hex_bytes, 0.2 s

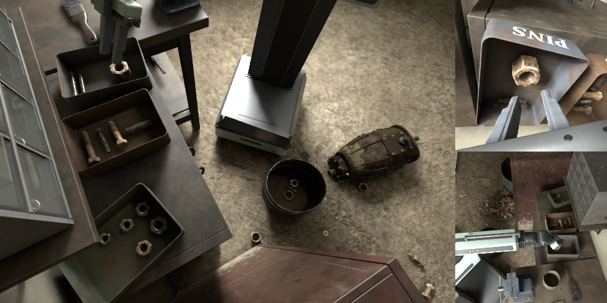R -273 499 451, -36 82 -44, 78 0 -63, 34. Camera 1490, 6 93 35, 100 -6 0

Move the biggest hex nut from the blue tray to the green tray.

7EA7FD8127A07F97726C8
